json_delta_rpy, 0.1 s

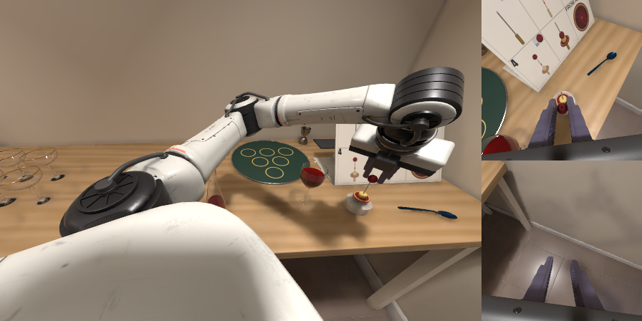R 479 -312 198, 40 -7 -91, -16 -99 0, 34. L 565 208 156, 55 17 -82, 30 -95 1, 20. Base. Head 63 34. Camera 110 79 421, 38 74 -56, 89 -45 0

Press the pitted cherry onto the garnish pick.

{"left": {"grip": 0.14}}
